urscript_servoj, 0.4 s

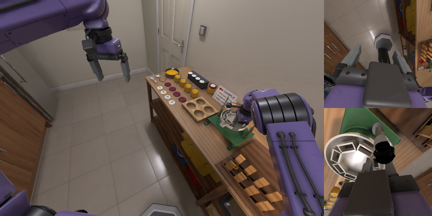R joints 114 -3 -31 66 55 -68 88, 600 -388 126, -2 1 -100, -98 21 2, 37. L joints 151 34 49 82 -1 -123 76, 495 227 481, 0 0 -100, 0 -100 0, 94. Torso joints 809. Base. Camera 133 8 707, 70 8 -71, 11 -99 0
servoj([1.9826, -0.0566, -0.5477, 1.1576, 0.9575, -1.1854, 1.5353]) # right
rq_move(155) # right
servoj([2.6423, 0.5924, 0.8528, 1.4295, -0.0225, -2.1418, 1.3205]) # left
rq_move(0) # left
set_torso([0.809])
set_base([0.000, 0.000, 0.0000])

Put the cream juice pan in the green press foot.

servoj([1.8981, -0.0426, -0.5306, 1.1357, 0.9566, -1.0902, 1.4915]) # right
rq_move(255) # right
servoj([2.6443, 0.5968, 0.8523, 1.4357, -0.0252, -2.1397, 1.3208]) # left
set_base([0.000, 0.000, 0.0001])
